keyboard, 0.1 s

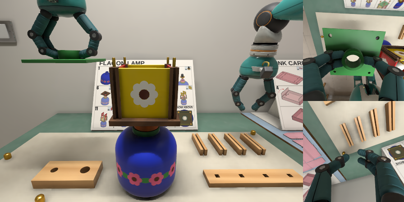R 302 146 430, 2 99 10, -95 -2 31, 19, tips 0 -19 145, 12 18 147, -12 18 146. L -179 7 338, 0 100 0, 100 0 0, 38, tips 0 28 129, 12 -27 130, -12 -27 130. Base. Head 0 17. Camera 282, 0 30 96, 100 0 0

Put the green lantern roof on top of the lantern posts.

R> d16 f17 w9 L> d22 r11 s10 x15
